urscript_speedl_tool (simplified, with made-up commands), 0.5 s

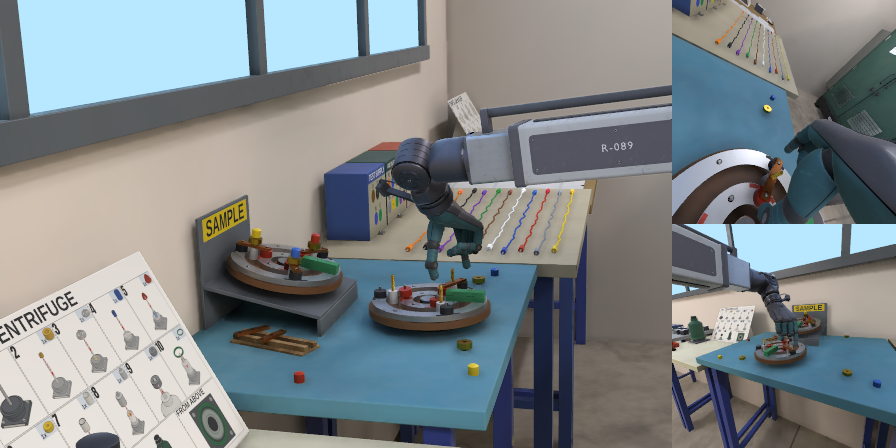R 186 435 1631, -2 100 0, 73 1 69, 45, tips 15 3 122, 15 91 122, 6 36 86, -9 31 78, -18 32 70. Base. Camera 1369, -1 21 98, 100 4 0

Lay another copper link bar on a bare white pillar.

speedl(in_tool([0.071, -0.192, -0.066, -0.01, -0.01, -0.11]), a=5)
rq_move(130)
set_thumb([0.000, 0.000, 0.000])
set_index([0.000, 0.000, 0.000])
set_middle([0.000, 0.000, 0.000])
set_ring([0.000, 0.000, 0.000])
set_little([0.000, 0.000, 0.000])
set_base([0.000, 0.000, 0.000])
